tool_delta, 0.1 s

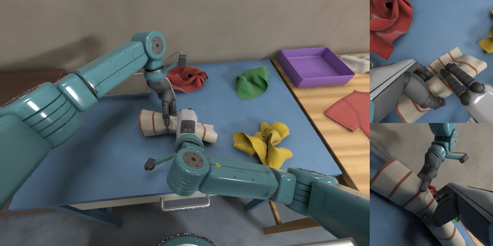R 4 440 306, 4 87 50, 7 -50 86, 19, tips 16 25 125, 21 61 126, 4 57 127. L -47 433 313, 8 54 -83, -14 -82 -55, 46, tips 17 -9 124, 21 -71 125, 4 -68 126. Base. Head -6 54. Camera 1261, 0 81 58, 100 0 0

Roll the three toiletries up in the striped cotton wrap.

R500500500500500500485t500503499i500496499m500497498 L500500500500500500485t499487500i500508499m501508497 B500500500
